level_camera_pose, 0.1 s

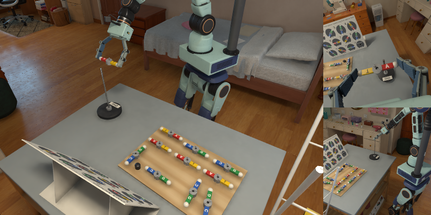R -256 505 977, -39 74 -54, -81 -1 58, 127. Base. Camera 1641, -1 63 78, 100 2 0
R436626494461574446419499558127 B500500500

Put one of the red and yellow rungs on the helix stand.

R434627497460574446419499559112
